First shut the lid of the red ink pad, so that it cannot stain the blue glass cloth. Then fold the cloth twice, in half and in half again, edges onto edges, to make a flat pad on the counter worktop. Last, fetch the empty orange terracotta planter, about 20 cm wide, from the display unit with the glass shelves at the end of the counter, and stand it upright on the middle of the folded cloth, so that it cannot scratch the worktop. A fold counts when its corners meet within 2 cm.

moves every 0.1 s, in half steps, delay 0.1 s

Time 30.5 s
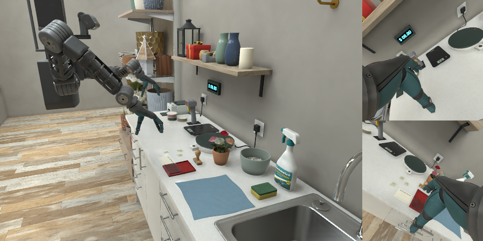C519 R459614537500600500593500536096t515488623i521606624m504606625r487607622e375503512 L446598664500600500407500463096t515512623i521394624m504394625r487393622e372573728

hold
B500498500
B500493500
B500486500
B500478500
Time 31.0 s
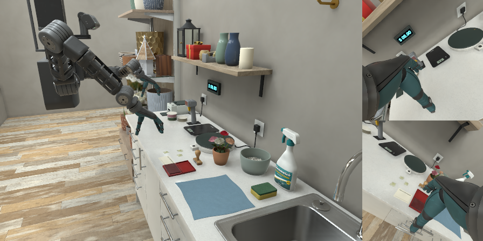C519 R459615536500600500593500536096t515488623i521606624m504606625r487607622e375503511 L447598663499600500407500463096t515512623i521394624m504394625r487393622e373573727

B500471500
B500464500
B500458500
B499452499
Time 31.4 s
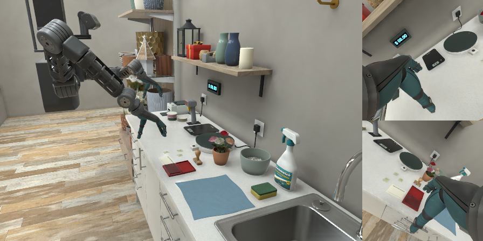C519 R464615524500600500593500536096t515488623i521606624m504606625r487607622e379503501 L451598651499600500407500463096t515512623i521394624m504394625r487393622e377573716

B499447499
B500442500
B500438500
B500435500
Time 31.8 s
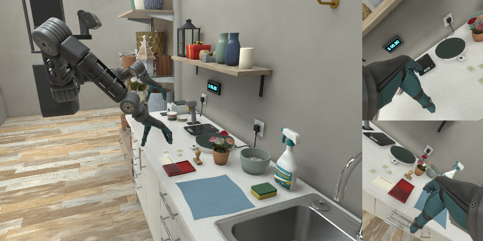C519 R472614502500600500593500536096t515488623i521606624m504606625r487607622e387503480 L460598629500600500407500463096t515512623i521394624m504394625r487393622e385573695

B500432499
B500429499
B500427500
B500426500
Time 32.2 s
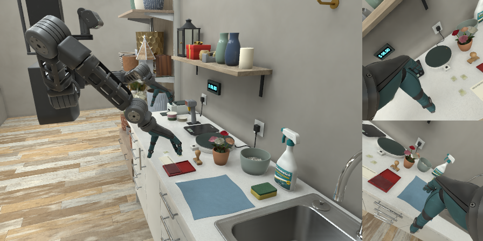C519 R483614474500600500593500536096t515488623i521606624m504606625r487607622e398503453 L471598601499600500407500463096t515512623i521394624m504394625r487393622e396573668

B499426500
B499427499
B500428499
B501430500
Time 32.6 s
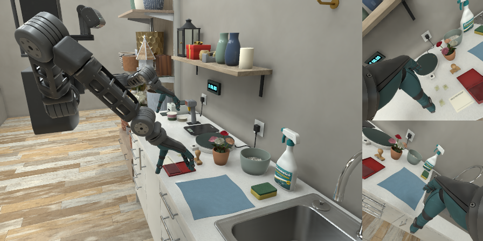C519 R494614444500600500593500536096t515488623i521606624m504606625r487607622e409503423 L482598571499600500407499464096t515512623i521394624m504394625r487393622e407573639

B500433500
B499437500
B500441499
B501445500
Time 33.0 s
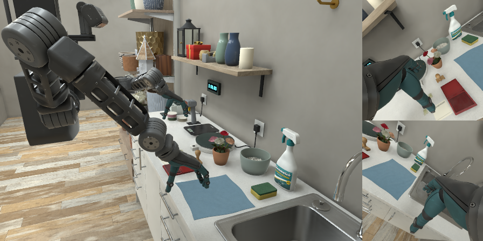C519 R504614417500600500593500536096t515488623i521606624m504606625r487607622e419503396 L492598544499600500407499464096t515512623i521394624m504394625r487393622e418573612

B500450500
B500456500
B500462499
B500468500
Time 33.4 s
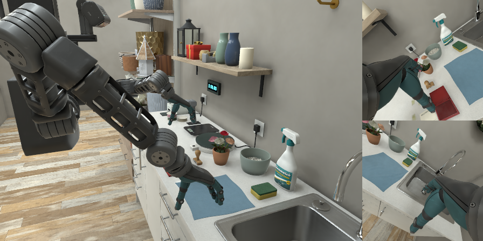C519 R512614398500600500593500535096t515488623i521606624m504606625r487607622e427503376 L500598525499600500407499464096t515512623i521394624m504394625r487393622e426573591

B500477500
hold
hold
hold
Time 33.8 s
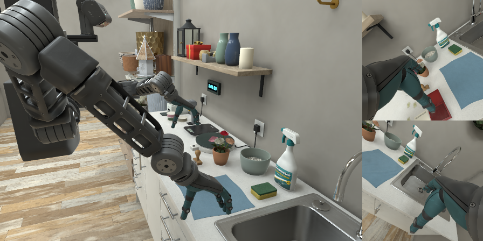C519 R515614390500600500594500535096t515488623i521606624m504606625r487607622e430503366 L503598517499600500407500464096t515512623i521394624m504394625r487393622e430573582

hold
hold
hold
hold
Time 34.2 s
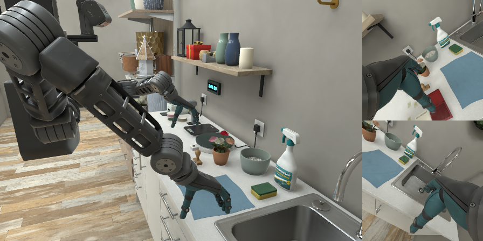C519 R514614391500600500594500535096t515488623i521606624m504606625r487607622e430503367 L503598518499600500407500464096t515512623i521394624m504394625r487393622e429573583

hold
R503500503501500499500
R509498508505500494500
R516498515508500488500
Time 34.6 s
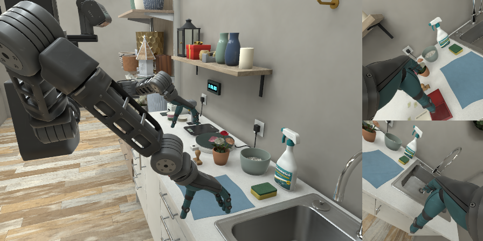C519 R515614392501600500593499535096t515488623i521606624m504606625r487607622e430503366 L503598518499600500407500464096t515512623i521394624m504394625r487393622e429573582

R525496520510502482500
R532496524514502478500
R537494528516504477500e495552452
R540494528516508474500
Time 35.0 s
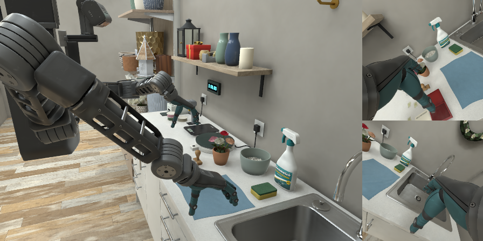C519 R521613396515599509593483534096t515488623i521606624m504606625r487607622e430509361 L503598518499600500407500464096t515512623i521394624m504394625r487393622e429573582

R542496528514512472500e502570450
R541498529512514475500e506580452
R538504529507516480500e511590456
R533514532504518487500e518596462
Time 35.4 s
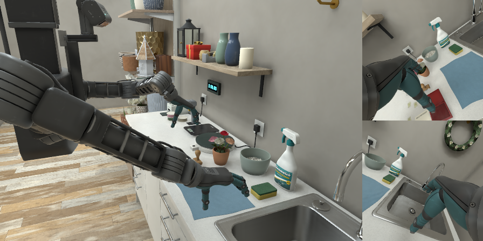C519 R531613402533593516590464523096t515488623i521606624m504606625r487607622e430523350 L503598518499600500407500464096t515512623i521394624m504394625r487393622e429573582

R525522541500516494500e525600472
R514528550497512503500e530600481
R500534559495508512500e536598493
R487536571491500519500e541596499
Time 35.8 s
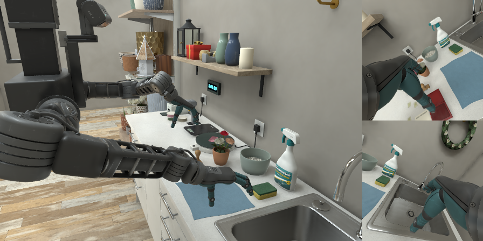C519 R535618411536593512592463513096t515488623i521606624m504606625r487607622e435544344 L503598518499600500407500464096t515512623i521394624m504394625r487393622e429573582

R474538582487492523500e546590512
R465532590484484526500
R455528589486478528500
R450516585487472526500
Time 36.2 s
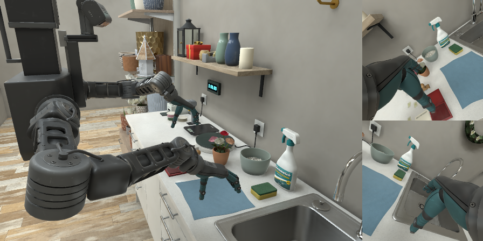C519 R528626429517598505596482523096t515488623i521606624m504606625r487607622e445563346 L503598518499600500407500464096t515512623i521394624m504394625r487393622e429573582

R449512578487468523500
R450506570488468522500
R455500559490472518500e535528529
R463498544492476515500
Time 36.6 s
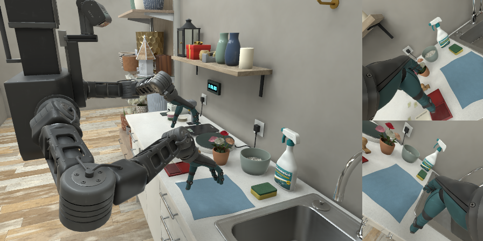C519 R517628446500600498589501545096t515488623i521606624m504606625r487607622e454575352 L503598518499600500407500464096t515512623i521394624m504394625r487393622e429573582

R473498530495482509500
R482500516497490506500
hold
hold
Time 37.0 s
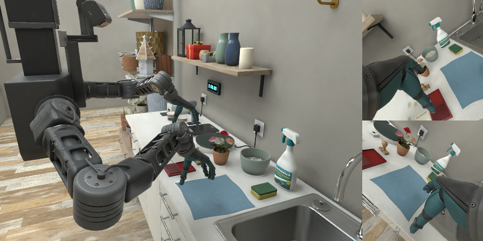C519 R512628451494600495584508554096t515488623i521606624m504606625r487607622e458578356 L503598518499600500407500464096t515512623i521394624m504394625r487393622e429573582

hold
R499502516500498500500 L492510503499508501500
R499506534499496501500 L483522506499518501500
R497510551499494501500 L475534510497528503500
R496510558499494501500 L471540511497534503500
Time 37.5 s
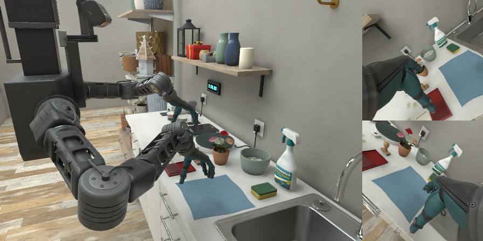C519 R511628454494600494583508555096t515488623i521606624m504606625r487607622e460580359 L501601519499600500405499470096t515512623i521394624m504394625r487393622e427575585

R495512563499492501500 L469544513496536502500
R496512564499492501500 L469544513494536503500
R496512564499492501500 L469544513496536504500
R495512563497492503500 L468544512497536503500
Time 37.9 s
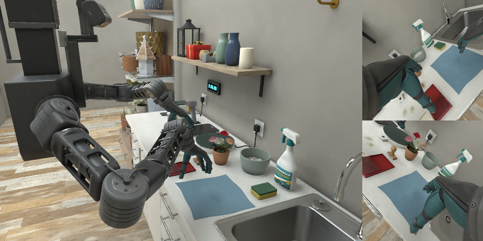C519 R511631467493599493579510560096t515488623i521606624m504606625r487607622e468588369 L494610521496600497400496495096t515512623i521394624m504394625r487393622e418580593

R495512563497492503500 L468544512496536502500e453512531
R495510563499492501500 L469544513494536503500
R496512564500492503500 L469544513496536504500
R497512562500494503500 L469546510496536504500
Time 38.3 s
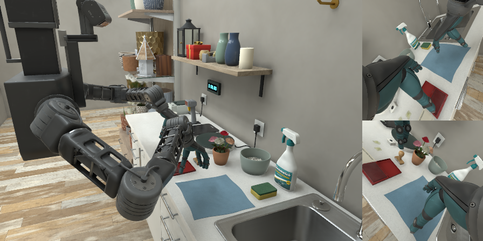C519 R510633481491599491576513564096t515488623i521606624m504606625r487607622e474594382 L488619524493600496403494522096t515512623i521394624m504394625r487393622e408584600

R495512563499494501500 L469544510496536504500
R495512563499492501500e518508557 L469544513497536503500
R496512564499492501500 L469544513497536503500
R497512562499492501500 L471544511494536503500
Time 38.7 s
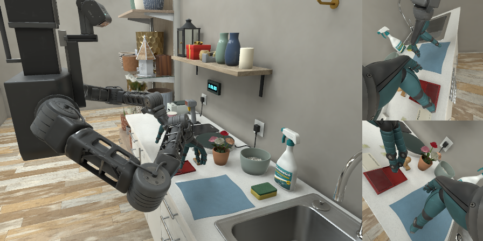C519 R509636494490599489572515568096t515488623i521606624m504606625r487607622e478597394 L481628526489599496412492548096t515512623i521394624m504394625r487393622e401586603

R495514563499492501500 L469544510494536503500
R496516561499492501500 L468546512497536503500
R497520560499494501500 L468544512497536503500
R499526558 L469544510496536504500
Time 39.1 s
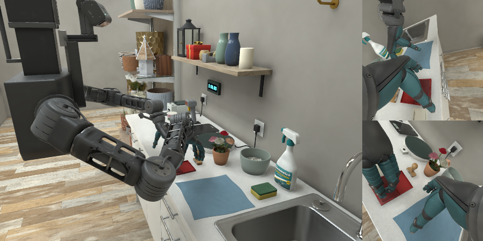C519 R508639507489599487567517572096t515488623i521606624m504606625r487607622e480599407 L474638528486599496428492569096t515512623i521394624m504394625r487393622e395589605

R501530552 L471542511496536504500
R504532547 L472540510497534503500
R503528535 L479532508499526501500
R501520525 L485524505499518501500
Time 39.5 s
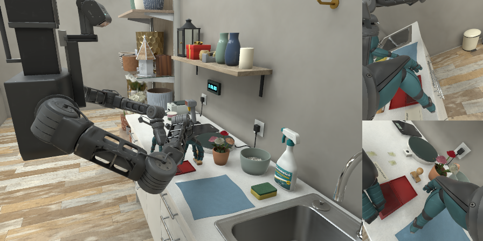C519 R509645519489598487566518573096t515488623i521606624m504606625r487607622e480601418 L467647531482598497449493586096t515512623i521394624m504394625r487393622e393592605

R501510514 L493512502499510501500
hold
hold
hold
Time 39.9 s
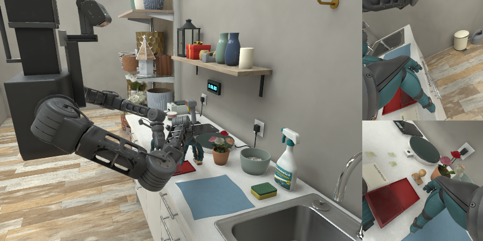C519 R509648522489598487566517573096t515488623i521606624m504606625r487607622e479602422 L465650531481598498457493590096t515512623i521394624m504394625r487393622e392593605

R502514504501498501500 L500510500
R506536514 L499530499503498500500
R506554517501498501500 L496548499503496500500
R503560511 L496552499500498500500
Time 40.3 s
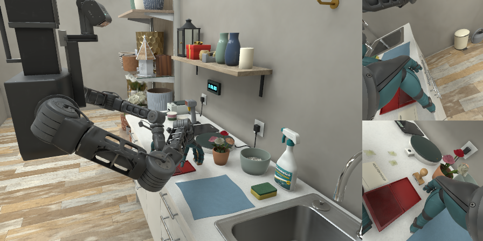C519 R510653524488598487566517573096t515488623i521606624m504606625r487607622e479603423 L465654531481598499456492589096t515512623i521394624m504394625r487393622e392594604

R500548506 L499540499
R500526500 L499522499
R500510500 L500510500
R501506499 L499506501
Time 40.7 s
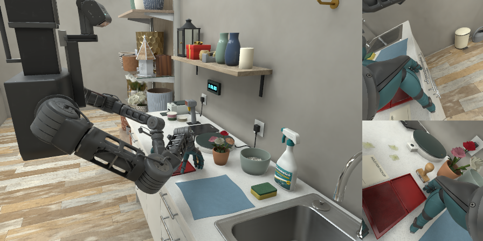C519 R510661525488599488565517574096t515488623i521606624m504606625r487607622e476606425 L465661531481598499456493589096t515512623i521394624m504394625r487393622e392597603

R499506499 L500504500
R499506499 L500506500
R499506499
L497504500
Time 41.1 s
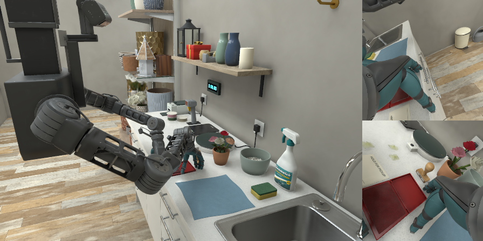C519 R510662525489599488565516574096t515488623i521606624m504606625r487607622e476607425 L465662531482598498456493589096t515512623i521394624m505394625r487393622e392598603

hold
hold
R496504496m500502500
R491502495
R485502492
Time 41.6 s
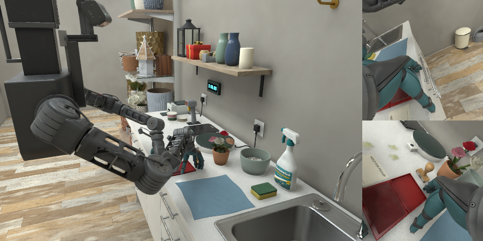C519 R510662525489599488565516574096t515488623i521606624m504606625r487607622e476607425 L465662531482598498455493589096t515512623i521394624m504394625r487393622e391598603

R483502492 Lm499499501
R485502492m501499501
R487502494m501498501
Rm501497501 Lm499499500
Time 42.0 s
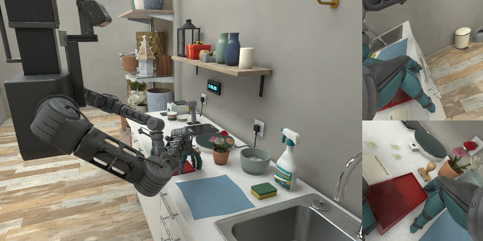C519 R507662524489599488565516574096t515488623i521606624m504609625r487607622e476608423 L465662531482598498455494589096t515512623i521394624m504394626r487393622e391598603

R496504499m500496501
Rm500495501
hold
Rm501495501
R494500497m501495501 Lm499499500
R491496495
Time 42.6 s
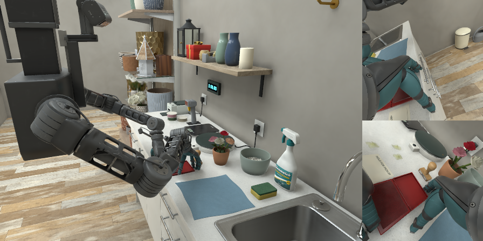C519 R506662524489599488566516574096t515488623i521606624m504608625r487607622e476608422 L465662531482598498456494589096t515512623i521394624m504394625r488393622e391598603

R493488496m500496501
R496478499m499500500
R494470497m499502500
R488466495i501498501m500503499 Lm500498500
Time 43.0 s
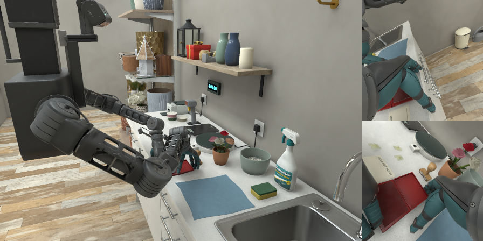C519 R505659523488599488565517574096t515488623i521607624m504603626r487607622e476607422 L464662531482598498456494589096t515512623i521394624m503394625r488393622e391598603

R484462491i501497501 Lr498500500
R478460491
R473462489
R467464486i500496502
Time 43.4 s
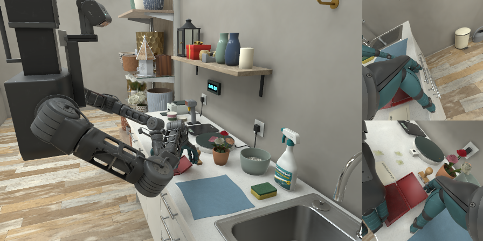C519 R502651522488599488565517574096t515488623i521608623m504606625r487607622e477606420 L464662531482598498456494589096t515512623i521394624m504394625r489393622e391598603

R459470482
R454476480i500495502e503494481 Lr497499500
R448486477i501495502 L493496502
R445496474 L485488505
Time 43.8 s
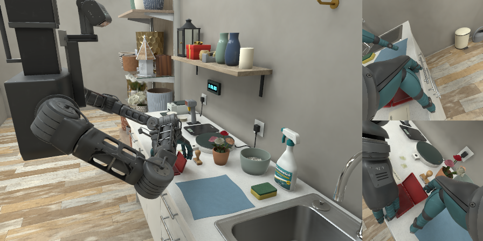C519 R494644519489599489566516574096t515488623i521607624m504606625r487607622e478605416 L464662531482598498456494589096t515512623i521394624m503393625r488393622e391598603

R444512476 L474472511m501500500
R447524479i500499500 L464458519m501501500r501500500
R455532484i499503499 L466452526
R461540486 L470456527m500501500
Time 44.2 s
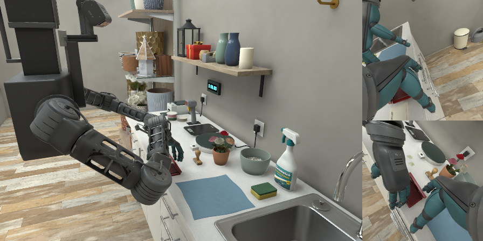C519 R482645514489599488565517574096t515488623i522602626m504606625r487607622e476607412 L459657533482598499455493589096t515512623i521394624m504392625r486393622e386594606

R473542489 L478466518r501501500
R483538492 L488478511
R494526497 L496490504
R500516500
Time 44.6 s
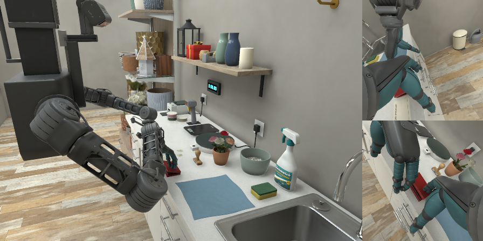C519 R476653512488599487565517574096t515488623i521605624m504606625r487607622e473611409 L454649538481598499455493589096t515512623i521394624m504393625r487393622e381590609

R501514501
R500516500
R500516500
R499516499
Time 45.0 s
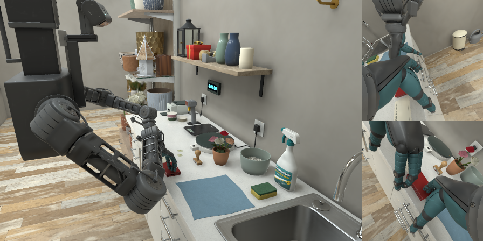C519 R476657512488599488565517574096t515488623i521605624m504605625r487607622e472612409 L454649538481598499455493589096t515512623i521394624m504393625r487394622e381590609

R499516499m499502501
R497514497m499504501
hold
Rm500506501
